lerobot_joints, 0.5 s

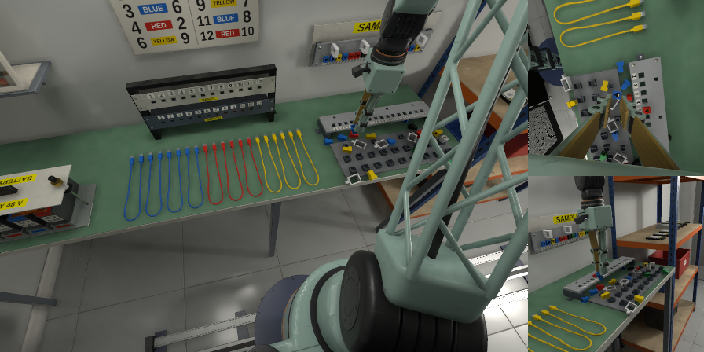R joints 26 33 121 -3 28 -95, 585 -280 966, -5 0 -100, 95 -32 -5, 21. Torso joints 163. Base. Camera 48 195 1579, 53 -12 -84, -22 -98 0
{"j1.pos": 26.1, "j2.pos": 33.4, "j3.pos": 121.0, "j4.pos": -2.6, "j5.pos": 28.5, "j6.pos": -95.4, "grip.pos": 12, "t1.pos": 162.9, "forward.pos": 0.0, "left.pos": 0.0, "turn_left.pos": 0.0}

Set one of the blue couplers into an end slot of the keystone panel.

{"j1.pos": 30.0, "j2.pos": 38.4, "j3.pos": 111.3, "j4.pos": 22.0, "j5.pos": 41.2, "j6.pos": -133.0, "grip.pos": 7, "t1.pos": 162.9, "forward.pos": 0.0, "left.pos": -0.1, "turn_left.pos": 0.0}
